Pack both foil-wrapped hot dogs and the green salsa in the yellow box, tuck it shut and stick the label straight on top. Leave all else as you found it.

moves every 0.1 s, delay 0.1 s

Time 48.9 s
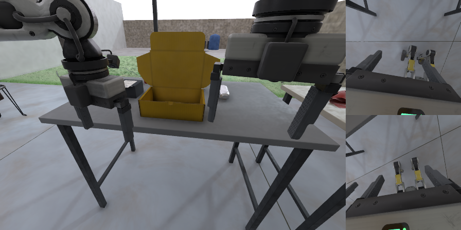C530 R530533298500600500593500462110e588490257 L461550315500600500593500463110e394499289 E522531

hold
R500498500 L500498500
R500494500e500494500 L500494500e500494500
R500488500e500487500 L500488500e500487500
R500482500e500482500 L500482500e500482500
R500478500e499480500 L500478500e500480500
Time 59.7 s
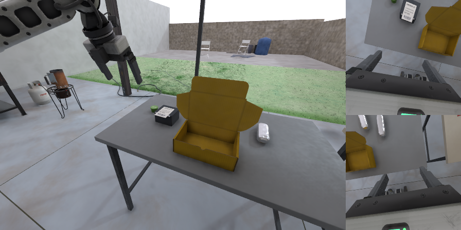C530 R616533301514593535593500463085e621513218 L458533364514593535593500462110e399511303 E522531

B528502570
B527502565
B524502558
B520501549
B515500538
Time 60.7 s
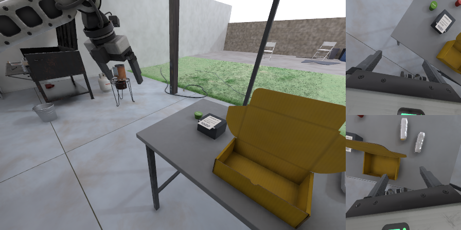C530 R617533301514593535593500463085e622513218 L459533365515592535593500462110e400511305 E522531

L501502503 B537499472
R501501501 L501502503 B547498464
L502501501 B554498458
R501501500500501500500 B560498454
R501501501 B563498452
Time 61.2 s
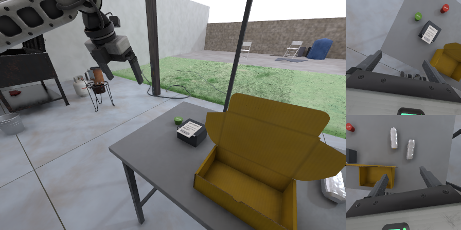C530 R616533301514593535593500462085e622513217 L459533365514593535593500462110e400511304 E522531

B563497452
B560497454
B555497457
B547498463
L499499499 B538499470
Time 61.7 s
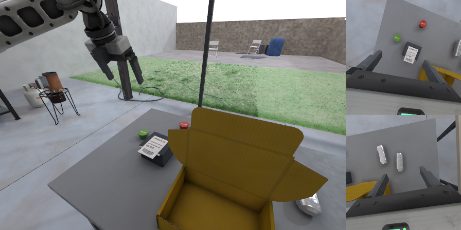C531 R617533300514593535593500462085e621513217 L459534365514593535593500462110e400511304 E522531

L499499498500500500500 B527500478
B516500488
R498499499 L498499499
hold
hold
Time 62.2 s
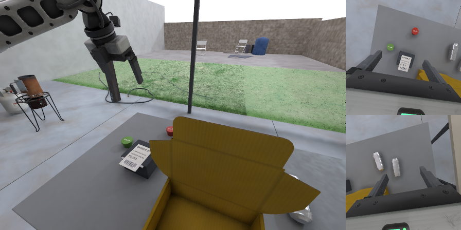C530 R616533301514593535593500462085e622513217 L459533365514593535593500462110e400511304 E522531

hold
hold
hold
hold
E495503
E474513
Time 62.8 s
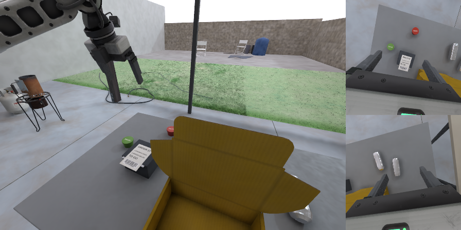C531 R616533301514593535593500462085e622513218 L458533365514593535593500463110e399511304 E522531

E446527
E425539
E422540
E442530
hold
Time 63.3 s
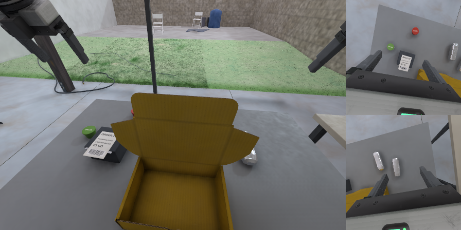C541 R584530339501593538600500497085e618509263 L414530344501593537600500497110e380507266 E501541

hold
hold
hold
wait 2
R485517508497499500500 L492524503496496499494
R470535515494498500500 L484548507492492498488
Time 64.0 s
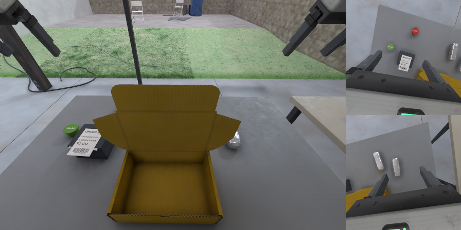C542 R578532343500593536600500500085e616509269 L410533342500594535600500502104e378509264 E500542

R463542519492498499500 L479558510490491498500
R464541518493499499500 L480556508490491499494
R465540517493499500500 L481555507490492499500e502511510
R466540517493498500500 L482555508490492498494e504510512
R465540518493498500500 L482555508491491498500e506512517
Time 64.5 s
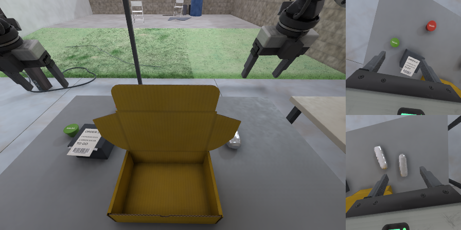C542 R561553352500597523600499503085e604512285 L400562346498598518598499518086e379516269 E500542

R465540517493498500500 L481555508491491498494e508513519
R465539517494498500500 L481554508491491498500
R465539517494498500497 L483551507491492499500
R465540517493498500500 L490531504494495500500
R465540517493498500500 L497509501
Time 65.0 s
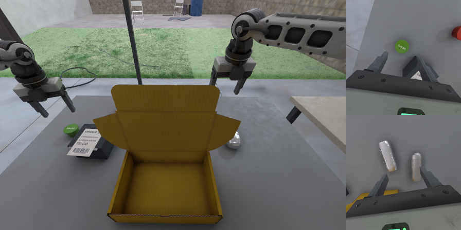C542 R541575361500599510600499507082e584520301 L390591350500600500594500533080e385524280 E500542

R466539517494498500500 L500499500501500500500
R468536516494498500500 L500499500
R480522510
R494507504
hold
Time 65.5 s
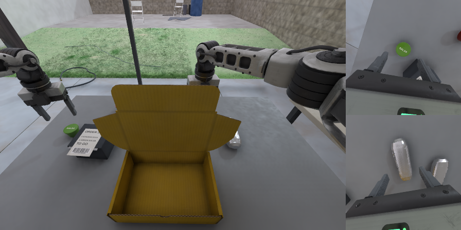C542 R526592368500600500600500510082e565530307 L390592350500600500594500534080e385524279 E500542

R501499500
R500503500 L500504500
R500519501 L500520500
R501537501500501500500 L500537501
R500545501 L500544501
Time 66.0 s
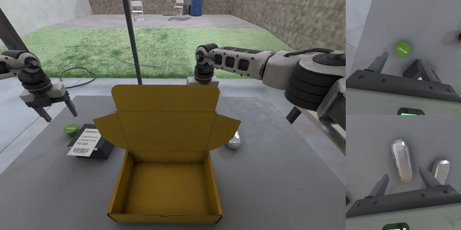C542 R526600369500600500600500509082e564534308 L390600350500600500594500534080e385527281 E500542

R500542501 L500542500
R500531500 L500532500
R500520500500500500461 L500520500500500500472
R500509500 L500509500
R500503499
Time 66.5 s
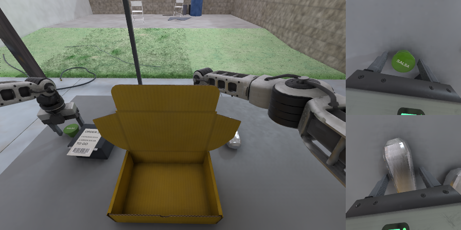C542 R526615369500600500600500509053e560543307 L390615350500600500594500534060e387534283 E500542

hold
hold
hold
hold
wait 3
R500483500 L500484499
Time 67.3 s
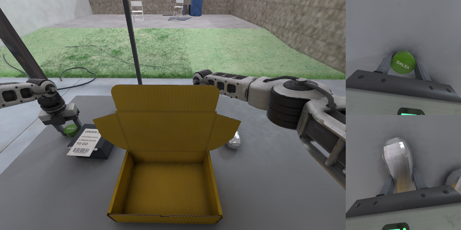C542 R526616369500600500600500509044e560543307 L390615350500600500594500534055e387534283 E500542

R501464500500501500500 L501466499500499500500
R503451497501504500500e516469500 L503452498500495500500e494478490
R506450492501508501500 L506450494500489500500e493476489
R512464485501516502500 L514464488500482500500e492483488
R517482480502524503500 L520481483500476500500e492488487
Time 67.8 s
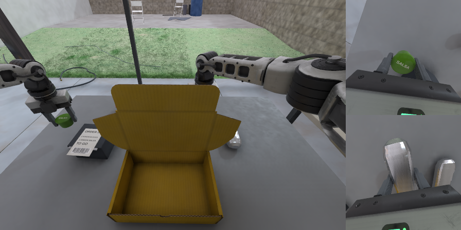C542 R528595366499600502600501499054e572529306 L392594348500600500589500545055e383524277 E500542

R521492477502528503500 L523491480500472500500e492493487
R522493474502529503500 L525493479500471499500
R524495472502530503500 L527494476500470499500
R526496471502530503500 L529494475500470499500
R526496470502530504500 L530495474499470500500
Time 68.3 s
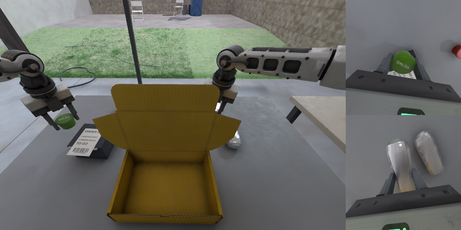C542 R541590352496600508585508448044e595524295 L406589336500600501553500584055e379521270 E500542

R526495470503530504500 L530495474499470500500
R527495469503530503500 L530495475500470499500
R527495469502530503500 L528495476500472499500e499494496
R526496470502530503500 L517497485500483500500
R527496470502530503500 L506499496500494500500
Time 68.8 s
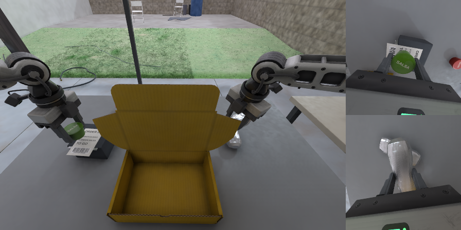C542 R557588334497598517537517409044e613523278 L422587323500600501502499600055e377519267 E500542

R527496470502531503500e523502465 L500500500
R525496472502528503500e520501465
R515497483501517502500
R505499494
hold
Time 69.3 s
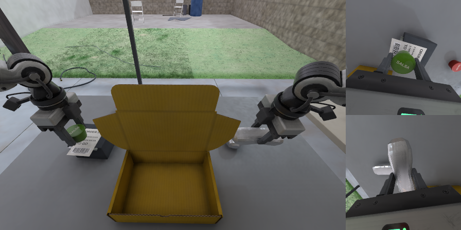C542 R567586323500598521499521402044e622524264 L422587323500600500501500600055e377519267 E500542

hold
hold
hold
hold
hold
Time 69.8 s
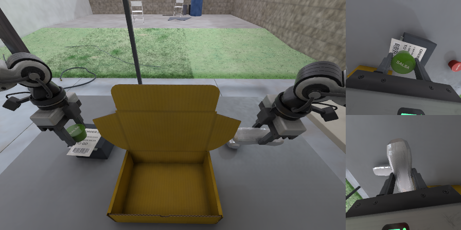C542 R567586323500598521499521402044e621524264 L422587323500600500501500600055e377519267 E500542

B498500500
B490500500
R500499500 B475500500
B461500500
B451500500
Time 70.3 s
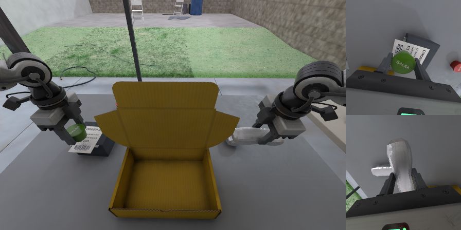C542 R567587322500598520499520402044e621524261 L422587322500600500501500600055e378519264 E500542

B446500500
B448500499
B456500499
B468500500
B484500500
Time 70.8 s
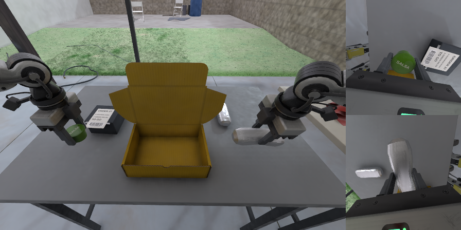C542 R567586323500598521499521402044e621524263 L422587323500600501501499600055e377519266 E500542

hold
L500501502499500500500
hold
hold
hold
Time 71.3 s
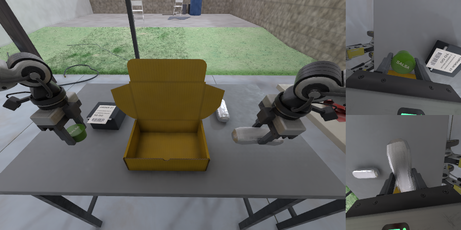C542 R567586323500598521499521402044e621524264 L422587323500600500501500600055e378519267 E500542

hold
R474500506
R448500511
R439501514
R440501513e458490548
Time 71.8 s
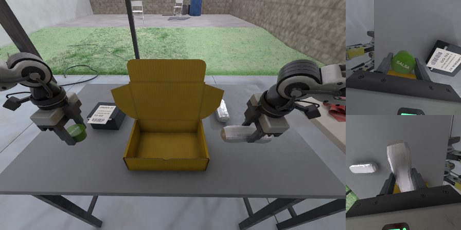C542 R553587326500598520499520402044e611521280 L422587323500600500501500600055e378519267 E500542

R440500513e453491544
R440500513e450495539
R440501513e448500534
R441500513e447499528
R441500513
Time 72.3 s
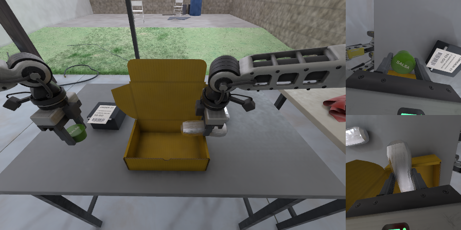C542 R519588333501598520499520402044e583519301 L422587323500600500501500600055e378519267 E500542

R444500512
R466500507
R490500502
R501499501
hold
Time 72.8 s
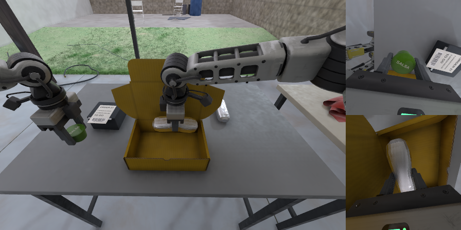C542 R501588337500598521499521402044e568520306 L422587323500600500501500600055e378519267 E500542

hold
hold
hold
hold
R500520500
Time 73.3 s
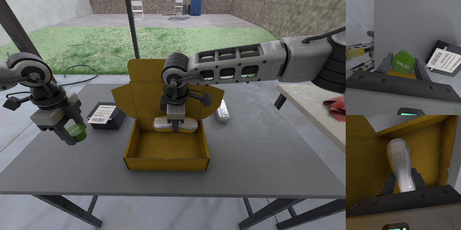C542 R501588338500598521499521402044e569520306 L422587323500600500501500600055e378519267 E500542

R500541501
R500548500
R500544500
R500533499
R500522500500500500514
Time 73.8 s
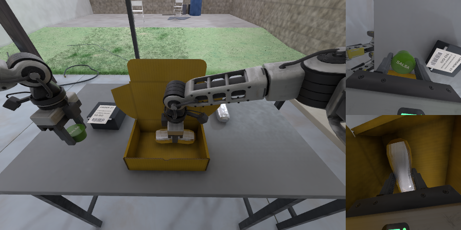C542 R501610338500598521499521402044e566532307 L422587323500600500501500600055e378519267 E500542

R500510500
R500504499
hold
hold
hold
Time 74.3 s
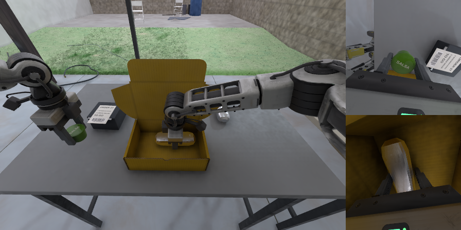C542 R501613338500598521499521402058e566534307 L422587323500600500501500600055e378519267 E500542

hold
hold
R500477500
R501454500500500500503 L504500501
R505444499 L525500503
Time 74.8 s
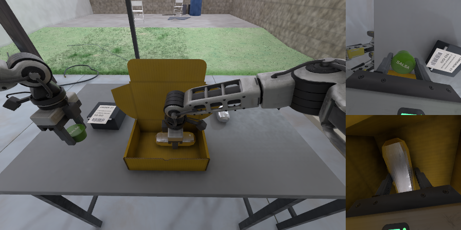C542 R501606338500598521499521402058e567528307 L422587323500600500501500600055e378519268 E500542

R511445497500499499505e516467493 L547502505
R529454493500491498500 L557503506
R546466488500482496504 L558502507
R556474486499478495500 L558502507e538492537
R558478485499478495503 L558502507e541492534
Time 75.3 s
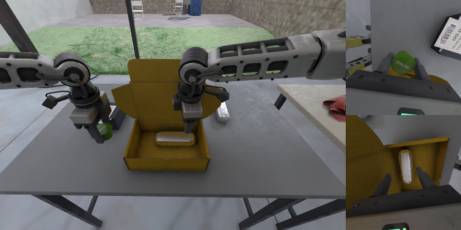C542 R516581334500598521518521404068e587515298 L449588326500600500501500600055e394515288 E500542

R559480485500479495500 L557503507
R559481486499479495505 L553502506
R559485495499476494500 L533501503
R556491508500472493500
R540504528500471493500e511505488 L500500501
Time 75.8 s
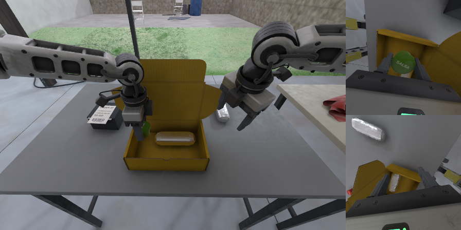C542 R548571328500598521559517421076e611516278 L473589329500600500501500600055e411514299 E500542

R524517548499472493503
R512524558499474493500
R505527559500476494500 L499500500
R503527559501477495500
R503526559501478495500
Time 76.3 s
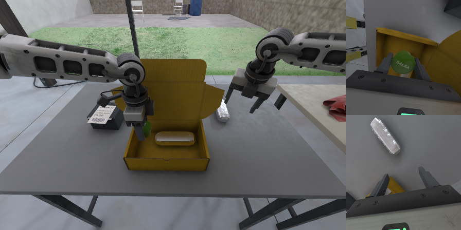C542 R558581355501598520591507459079e601522290 L473589329500600500501500600055e411514299 E500542

R502525554501480495500
R501523549501481495503
R501517538501485496500
R500509519
hold
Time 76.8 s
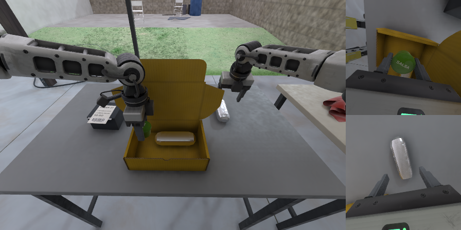C542 R560592380502598520600500491082e584530302 L473589329500600500501500600055e411514298 E500542

hold
hold
hold
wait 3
L500500501
L500499502
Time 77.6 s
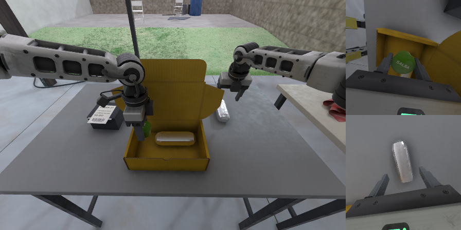C542 R560592380502598521600500491082e584530302 L473589329500600500501500600055e411514299 E500542

hold
hold
hold
R500519504500499500500 L500521500
R500539508 L500542500
R500547510500499500500 L500549500e506521507
